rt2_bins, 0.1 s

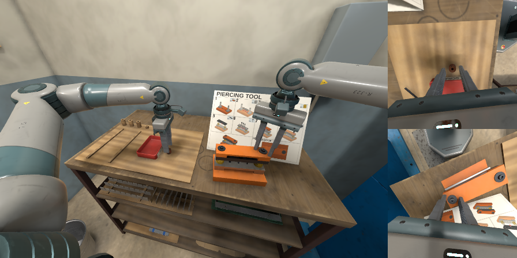R 562 -73 136, 0 0 -100, 35 94 0, 39. L 526 322 52, 0 0 -100, -97 -25 0, 42. Base. Head 22 33. Camera 138 36 462, 77 30 -55, 37 -93 0

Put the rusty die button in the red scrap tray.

0 128 128 128 129 128 171 178 128 128 128 128 128 128 171 128 128 128 128 128
